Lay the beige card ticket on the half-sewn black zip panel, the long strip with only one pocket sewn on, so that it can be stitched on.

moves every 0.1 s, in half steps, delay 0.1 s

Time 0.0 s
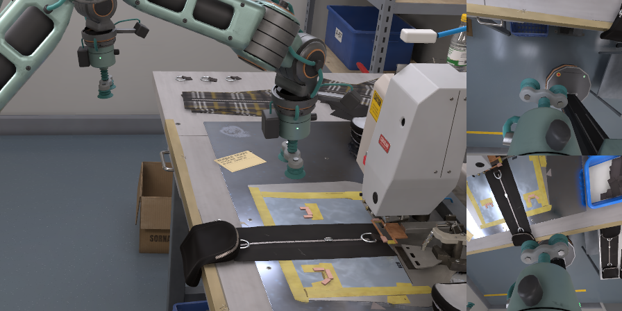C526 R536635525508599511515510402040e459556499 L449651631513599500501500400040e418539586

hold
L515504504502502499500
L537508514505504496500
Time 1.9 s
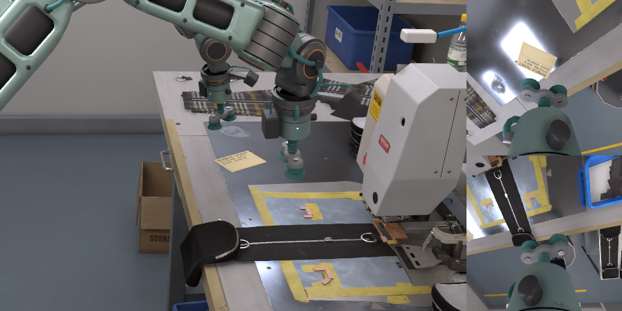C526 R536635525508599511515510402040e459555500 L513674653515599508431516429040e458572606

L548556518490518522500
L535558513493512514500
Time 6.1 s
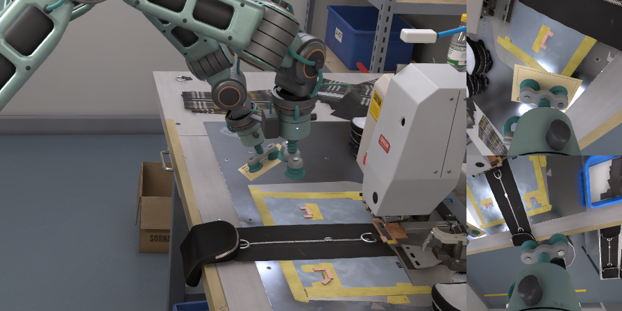C526 R535635525508599511515509402040e459556499 L536677612548588507420547463000e461574589

L523510408496516530500e513522490
L520512418498514534500e520532495
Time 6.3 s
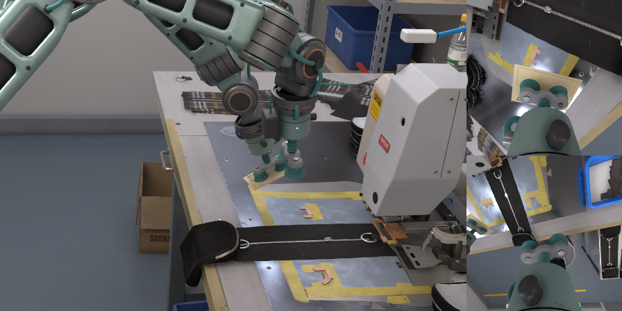C526 R535635525508599511516509402040e459556499 L538678601540592503413539468000e461575587

L519518427499512536500e526548490
L517524428499512536500e531562481
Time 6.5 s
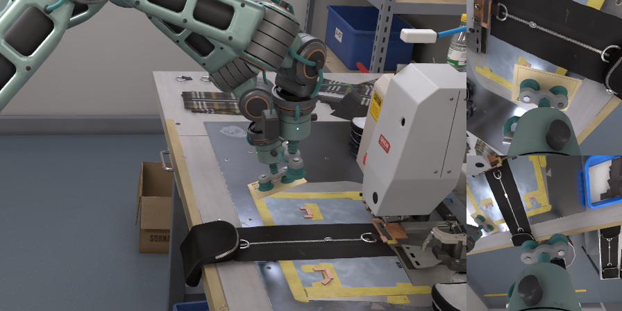C526 R536635525508599511515510402040e459555499 L540679592527596501408527473000e464578586

L518534425501514535500
L519544427502512532500
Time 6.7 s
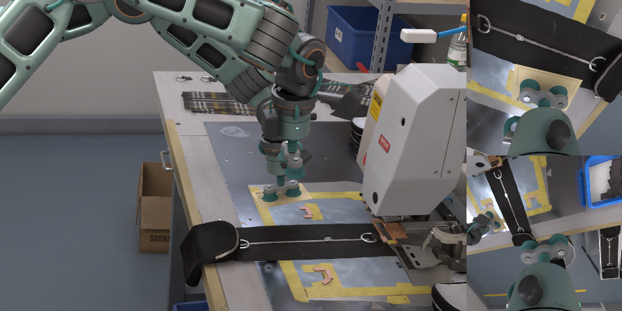C526 R535635526508599511516509402040e459555500 L542682585514599500404514477000e467585584

L514552440501508522500
L509552458500504509500
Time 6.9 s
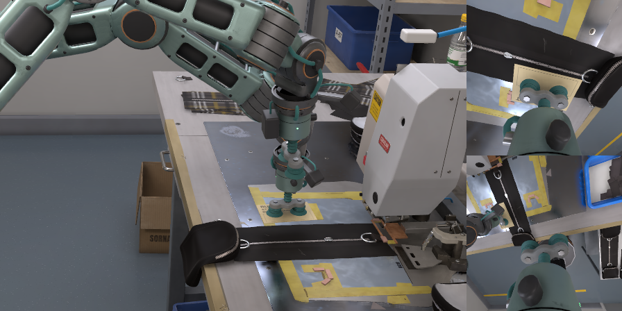C526 R536635525508599511515510402040e459555500 L544688577502600500402502481000e471595582

L504542476499502503500
L500528491
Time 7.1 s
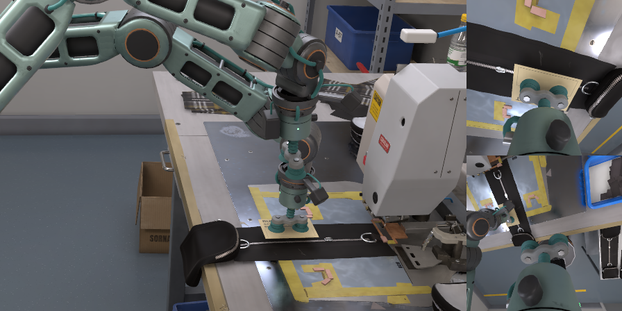C526 R536635525508599511515509402040e459555500 L545693573500600500402500483000e473603580

L499514498
L500506500
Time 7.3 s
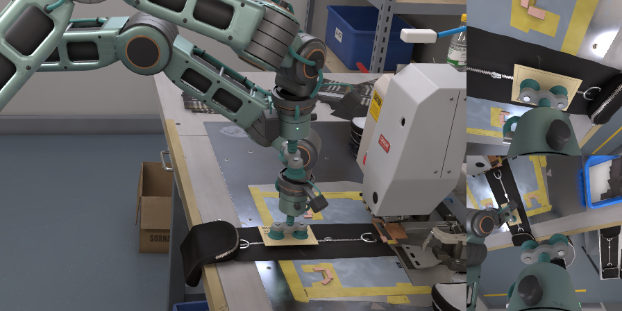C526 R536635525508599511516509402040e459555499 L545696573500600500402500483000e473606580

hold
hold
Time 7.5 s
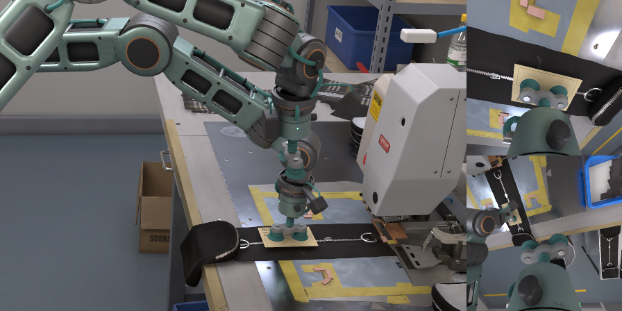C526 R536635525508599511515510402040e459555499 L545696573500600500402500483000e473606580

hold
L502504495
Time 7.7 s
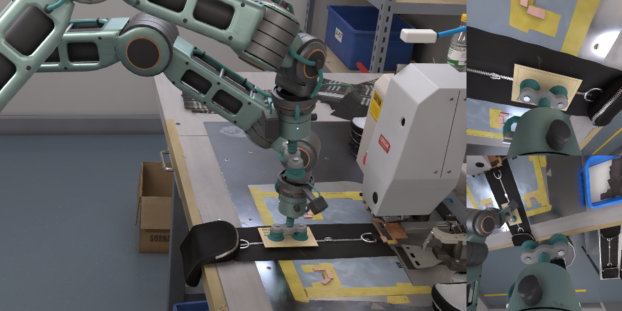C526 R536635525508599511515510402040e459555499 L545696573500600500402500483000e473606580

L503510492500498500500
L501512493
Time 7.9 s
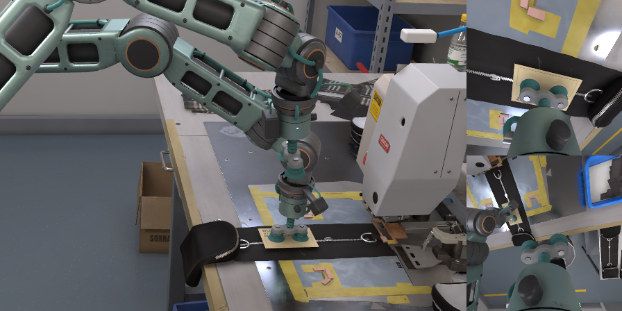C526 R535635525508599511515510402040e459555499 L546697572500600500402500482000e474607580

L501508497
L500504500
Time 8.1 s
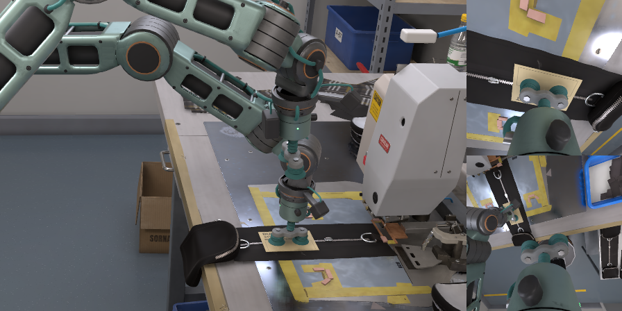C526 R536635525508599511515510402040e459555499 L546698571500600500402500482000e474608579

hold
hold
hold
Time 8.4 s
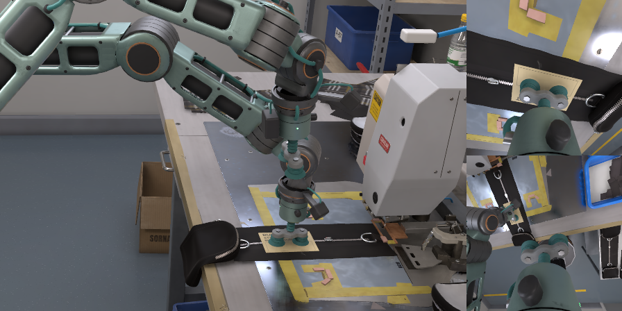C526 R536635525508599511515510402040e459555499 L546698571500600500402500482000e474609579

L500500500500500500530
hold
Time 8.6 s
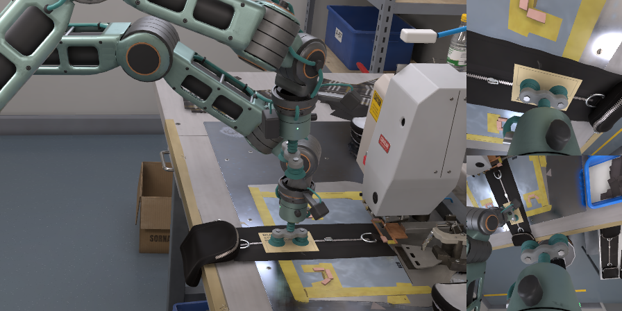C526 R536635525508599511515510402040e459555499 L546698571500600500402500482000e474609579

hold
hold
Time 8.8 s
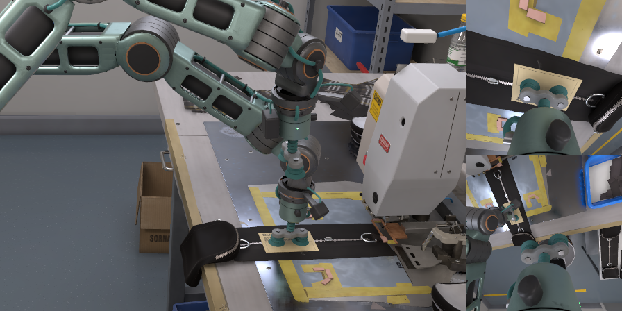C526 R536635525508599511515510402040e459555499 L546698571500600500402500482040e474609579

hold
hold
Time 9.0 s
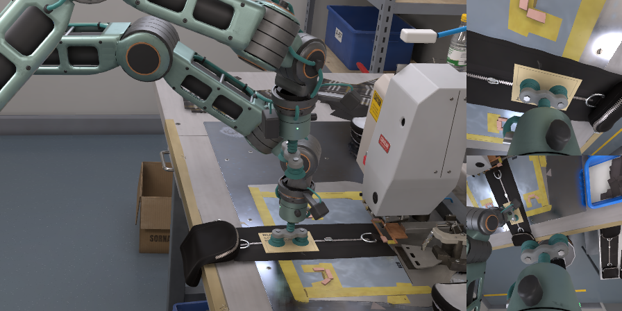C526 R536635525508599511515510402040e459555499 L546698571500600500402500482040e474609579

L498492501
L498474501
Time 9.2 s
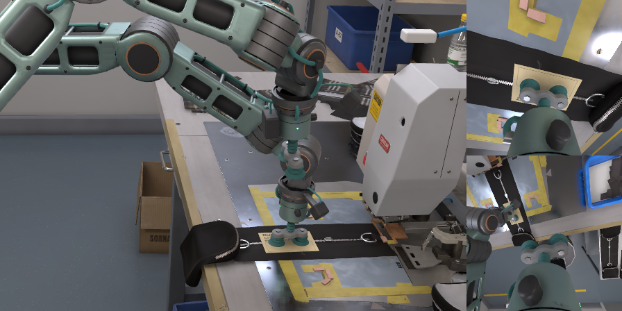C526 R536635525508599511515510402040e459555499 L546698572500600500402500482040e474609579

L494452505499498494500
L486432509500498485500
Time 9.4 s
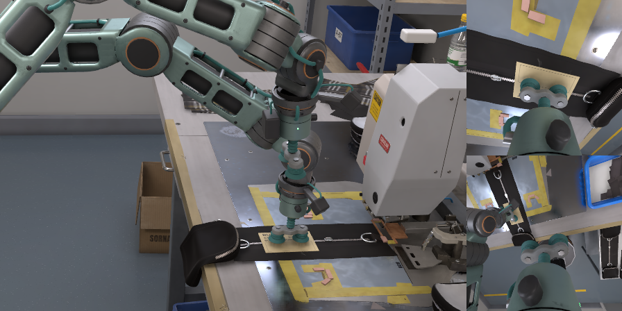C526 R536635525508599511515509402040e459555499 L546695572501600500402501482040e473607579

L477428513498500477500
L472436515496500471500
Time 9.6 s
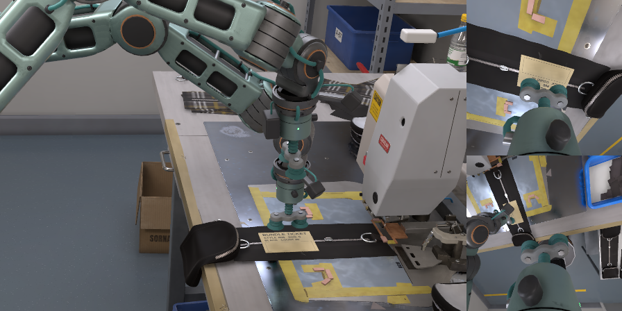C526 R536635525508599511515510402040e459555499 L544689572506600500402506481040e471597579

L471446518496500469500e458406515
L468452521497500470500e457416526
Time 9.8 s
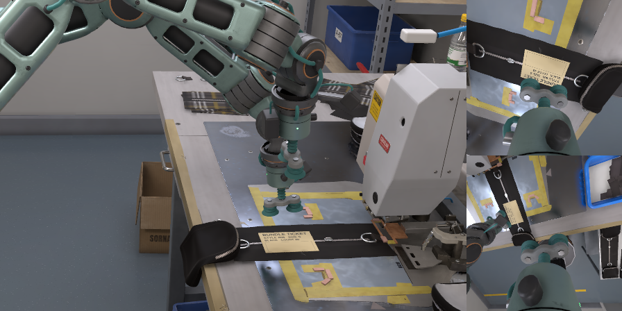C526 R535635525508599511515510402040e459555499 L541680574520598498404519481040e466585579

L463454524497500470500e455424521
L455452527499500470500e449426513
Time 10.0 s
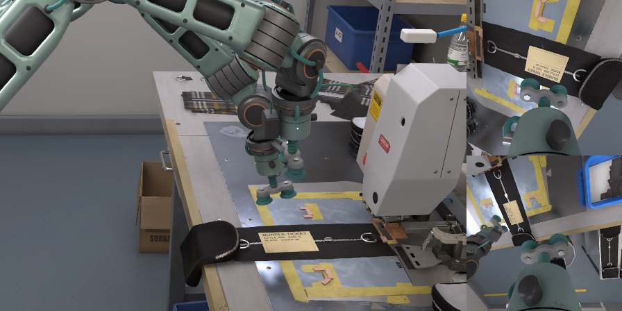C526 R536635525508599511515510402040e459555499 L537675577531595497407530481040e462576582

L453456526500500476500
L457464522500500487500
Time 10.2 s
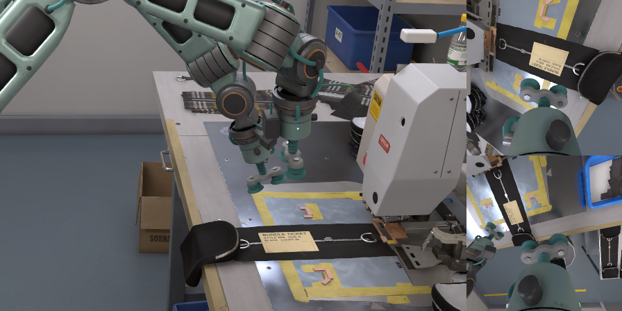C526 R536635525508599511515510402040e460556499 L532670579542591497411541481040e456568583

L471478518
L489492510
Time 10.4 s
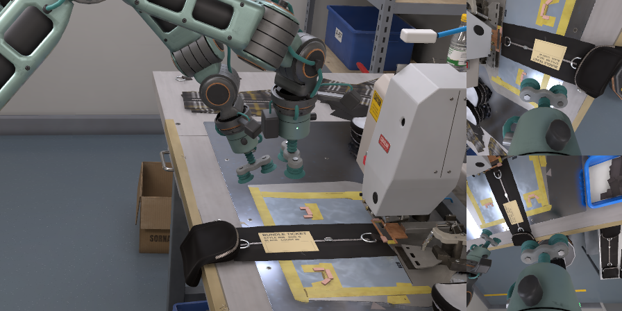C526 R535635525508599511515510402040e459556499 L527666582546589497412544481040e452562584

L499500503500500500500
hold
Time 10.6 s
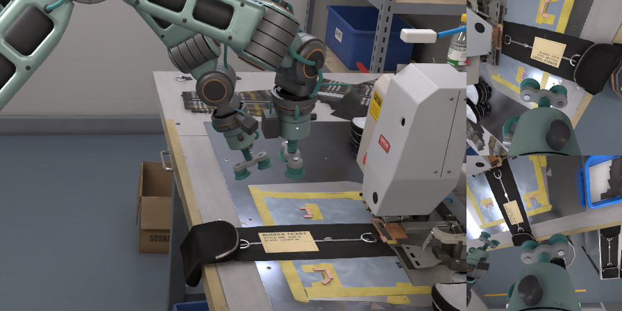C526 R536635525508599511515509402040e459556499 L527666582545589497412544481040e450561585

L499498498
hold
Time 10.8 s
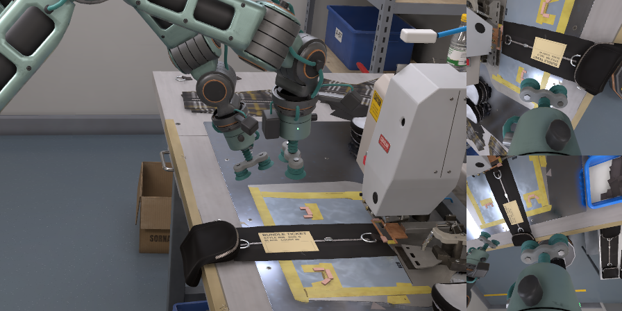C526 R536635525508599511515510402040e459556499 L527666582546589497412544481040e450561585

hold
hold
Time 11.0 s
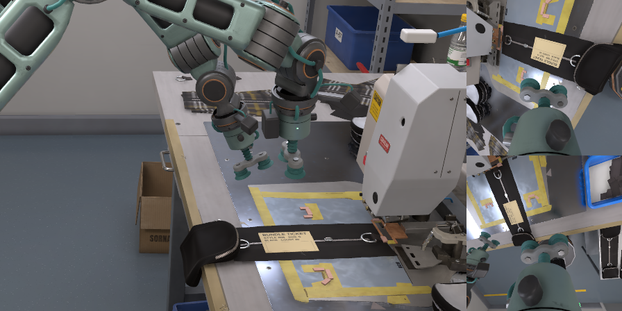C526 R535635525508599511515510402040e459556499 L527666582546589497412544481040e450560585

hold
hold
L500500500
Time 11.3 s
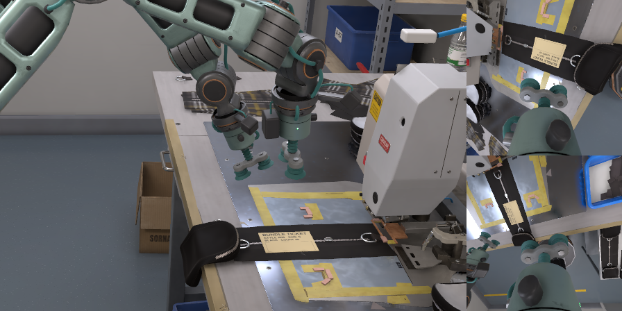C526 R536635525508599511515510402040e459556499 L527666582546589497412544481040e450560585

hold
hold
hold
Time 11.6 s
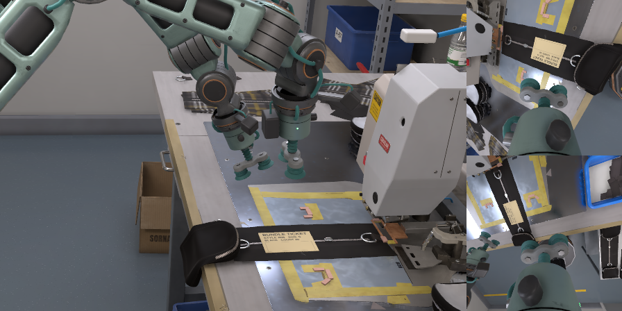C526 R536635525508599511515509402040e459556499 L527666582546589497412544481040e450561585

hold
hold
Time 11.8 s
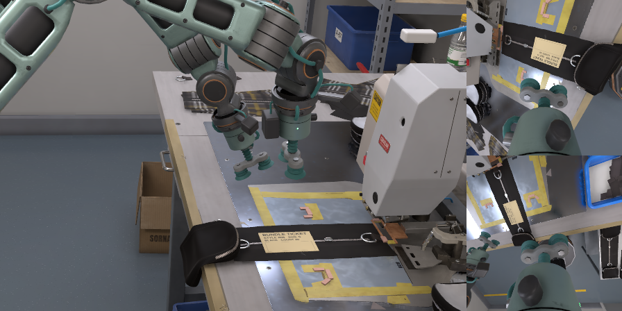C526 R536635525508599511515509402040e459556499 L527666582546589497412544481040e450561585

hold
hold
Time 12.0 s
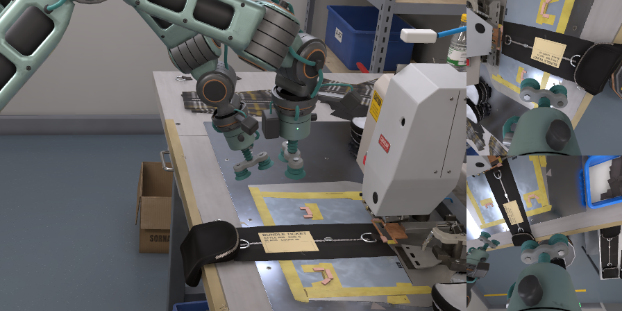C526 R536635525508599511515509402040e459556499 L527666582546589497412544481040e450561585

done
